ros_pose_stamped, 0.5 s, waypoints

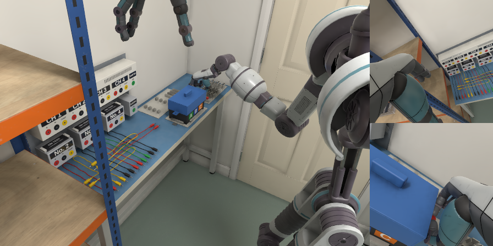R 553 -637 877, 7 -2 -100, 96 -27 8, 2, tips 23 41 133, 27 70 135, 9 56 79. L 495 152 1451, 0 0 -100, -100 0 0, 119, tips 21 14 152, 30 -130 154, 6 -130 154. Base. Camera 273 730 1651, 20 -79 -58, -96 -28 4
right_pose: {position: {x: 0.5534, y: -0.6367, z: 0.8773}, orientation: {x: 0.795, y: 0.605, z: 0.022, w: 0.031}}
right_gripper: {position: 0.0019}
right_thumb: {thumb_x: 0.0234, thumb_y: 0.0406, thumb_z: 0.1328}
right_index: {index_x: 0.0272, index_y: 0.0701, index_z: 0.1346}
right_middle: {middle_x: 0.0088, middle_y: 0.0557, middle_z: 0.0790}
left_pose: {position: {x: 0.4946, y: 0.1517, z: 1.4514}, orientation: {x: 0.707, y: -0.707, z: 0.000, w: 0.002}}
left_gripper: {position: 0.1190}
left_thumb: {thumb_x: 0.0214, thumb_y: 0.0135, thumb_z: 0.1519}
left_index: {index_x: 0.0300, index_y: -0.1296, index_z: 0.1536}
left_middle: {middle_x: 0.0058, middle_y: -0.1301, middle_z: 0.1545}
base: {forward: 0.0000, left: 0.0000, turn_left: 0.000}

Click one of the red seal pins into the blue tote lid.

right_pose: {position: {x: 0.5529, y: -0.6365, z: 0.8654}, orientation: {x: 0.795, y: 0.605, z: 0.021, w: 0.030}}
right_gripper: {position: 0.0000}
right_thumb: {thumb_x: 0.0286, thumb_y: 0.0649, thumb_z: 0.1195}
right_index: {index_x: 0.0321, index_y: 0.0476, index_z: 0.1202}
right_middle: {middle_x: 0.0088, middle_y: 0.0550, middle_z: 0.0795}
left_pose: {position: {x: 0.4950, y: 0.1515, z: 1.4513}, orientation: {x: 0.707, y: -0.707, z: -0.001, w: 0.002}}
base: {forward: 0.0002, left: 0.0000, turn_left: 0.000}
